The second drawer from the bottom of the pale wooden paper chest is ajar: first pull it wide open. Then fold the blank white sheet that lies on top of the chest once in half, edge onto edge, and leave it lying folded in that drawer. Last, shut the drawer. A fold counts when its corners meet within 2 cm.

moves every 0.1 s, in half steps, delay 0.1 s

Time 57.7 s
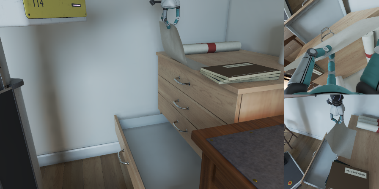C520 R535511538504598521571483568072t500491647i597556627m492505647e517450506

hold
hold
hold
R500500500
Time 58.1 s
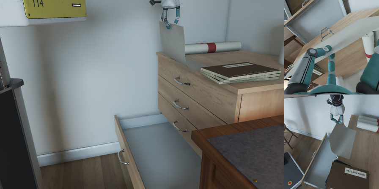C520 R535511538504598521571483568072t500491647i597556627m492505647e517450506

hold
hold
hold
hold
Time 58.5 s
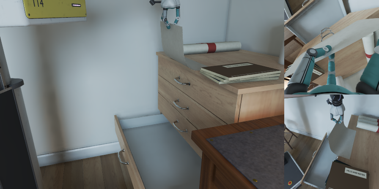C520 R535511538504598521571483568072t500491647i597556627m492505647e517450506

hold
R500508500e501508502
R500524500e501524502
R500542500e501540502
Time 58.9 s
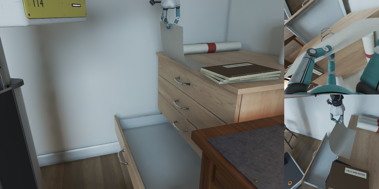C520 R535511538504598521571483568072t500491647i597556627m492505647e517451506

R500554500e501548504
R500562500e502548506
R500560500e502548506
R500560500e502548503
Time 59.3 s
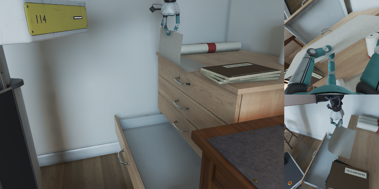C520 R535520538504598520571483568072t500491647i597556627m492505647e517460507

R499558498e501548502
R500554500e500548500
R500542500e500542497
hold
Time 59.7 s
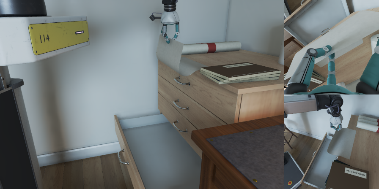C520 R535530538504598520571483568072t500491647i597556627m492505647e517470507

hold
hold
hold
hold
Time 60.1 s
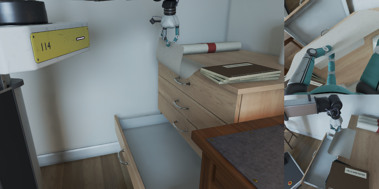C520 R535533538504598521571483568072t500491647i597556627m492505647e517473506

hold
hold
hold
R512502504499500506500
R529502509495500511500
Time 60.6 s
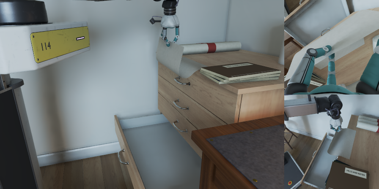C520 R535533538504598521571483568072t500491647i597556627m492505647e517473506

R546502514494500516500
R554500518495500521500
R561498521494500523500
R565496523494498526500
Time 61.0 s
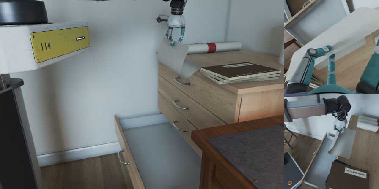C520 R542533540494598518572492569072t500491647i597556627m492505647e529473511

R567494522494498526500
R565492520494500523500
R559492517495500521500
R549490517495500518500
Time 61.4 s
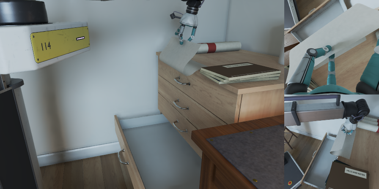C520 R555532545477596514572508569072t500491647i597556627m492505647e552473519

R536492514496500515500
R526494509497500510500
R512496504
hold
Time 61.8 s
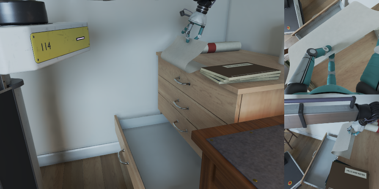C520 R563531547466594511570517569072t500491647i597556627m492505647e565473524

hold
R500500500
hold
hold
R500506500e503508500
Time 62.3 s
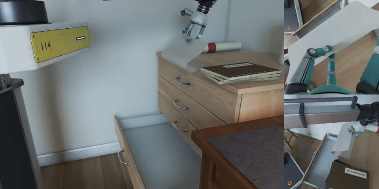C520 R564530548466593511570518569072t500491647i597556627m492505647e566473525

R500522500e503522500
R500538500e501538502
R500548500e501546502
R500548500e501548502
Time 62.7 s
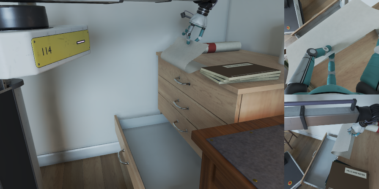C520 R564534548466594511570517569072t500491647i597556627m492505647e566476525

R500538500e503538500
R500520500e503520500
hold
hold
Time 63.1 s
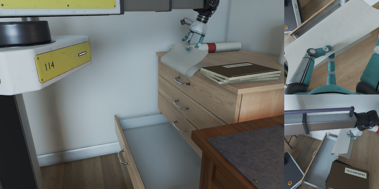C520 R564542548466593511570518569072t500491647i597556627m492505647e566484525

hold
hold
R508502501500500497500
R518504505501498494500
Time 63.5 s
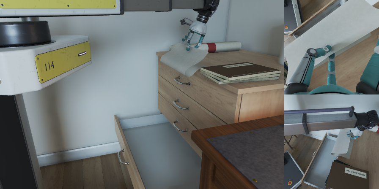C520 R564542548466593511570517569072t500491647i597556627m492505647e566484525

R526506506503498490500
R527506508504500488500
R523504506503500490500
R518504505503500493500
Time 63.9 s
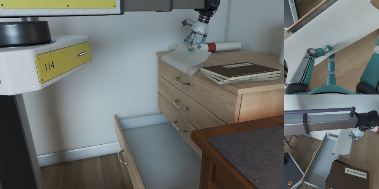C520 R568543549472595512571512570072t500491647i597556627m492505647e567484525

R511502502
R503500500500500497500
hold
hold
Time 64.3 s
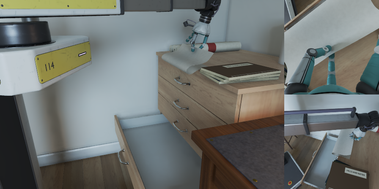C520 R571543549474596513571510570072t500491647i597556627m492505647e568484525

hold
R504500502
R507500503
hold
hold
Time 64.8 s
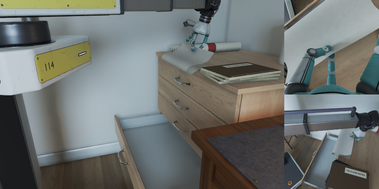C520 R571543550475596513571509570072t500491647i597556627m492505647e568484526

hold
hold
R500508500e499508498
R500524500e499524498
R500542500e497540500
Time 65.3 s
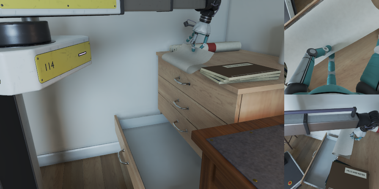C520 R572543550475596513571509570072t500491647i597556627m492505647e568484526

R500552500e497548500
R500554500e496548501
R500548500e499548498
R500536500e500538497
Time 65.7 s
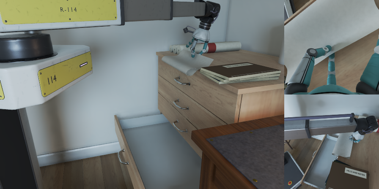C520 R572551550475596513571509570072t500491647i597556627m492505647e568493526

hold
R499502498
hold
R500500500
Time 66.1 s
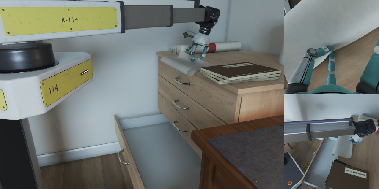C520 R572557550475596513571509570071t500491647i597556627m492505647e568498526

hold
hold
hold
R500502500
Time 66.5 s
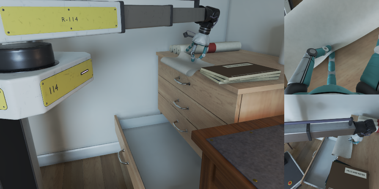C520 R572557550475596513571509570071t500491647i597556627m492505647e568498526

hold
hold
hold
hold
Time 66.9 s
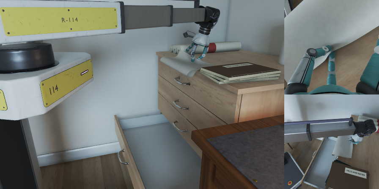C520 R572557550475596513571509570071t500491647i597556627m493505647e568498526

R500502500
hold
hold
hold
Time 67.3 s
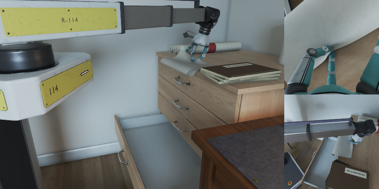C520 R572558550475596513571509570071t500491647i597556627m493505646e568499526

hold
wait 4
R508500501
R515500504
R527500508
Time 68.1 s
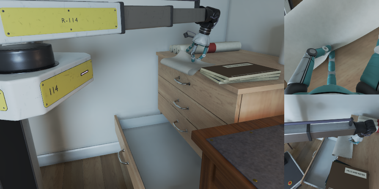C520 R572558550475596513571509570071t500491647i597556627m493505646e569499526

R533500509
R536500509500500497500
R530500508
R525500507
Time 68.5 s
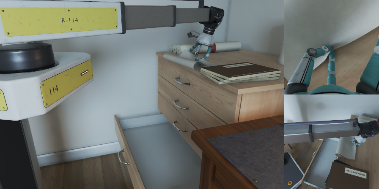C520 R579558552476596513571509570071t500490647i597556627m493504646e574499528

R518502505
hold
hold
hold
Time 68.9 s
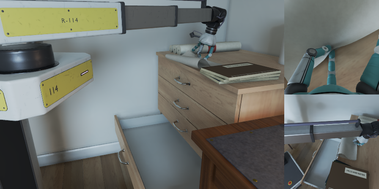C520 R581558553476596513571508570071t500490647i597556627m494504646e577499529

hold
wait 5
R500496500
R500492500
hold
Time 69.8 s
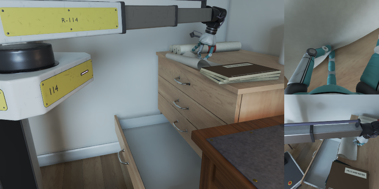C520 R582557553476596513571508570071t500490647i597556627m494504646e577498529

hold
R500500500
hold
hold
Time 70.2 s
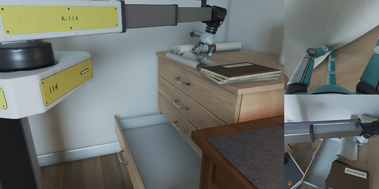C520 R582557553476596513571508570071t500490647i597556627m494504646e577498529

R493500497
R488500496
R481498494501502502500
R481498494
R484500494
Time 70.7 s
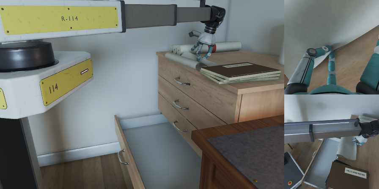C520 R579557552476596513571508570071t500490647i597556627m494504646e575498528

R486500498
hold
hold
hold
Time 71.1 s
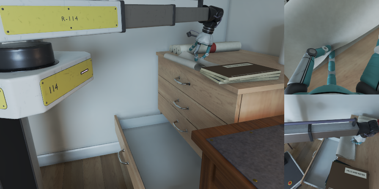C520 R577557551476596514572508569071t500490647i597556627m494504646e573498527

hold
R506498501498496504500
R510496503497492510500
R513494505495492511500
R510494503497494510500
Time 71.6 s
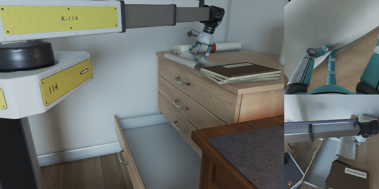C520 R577556552473595512570511571071t500490647i597556627m494504646e575498528

R504496502
hold
hold
R500500500
R500504500
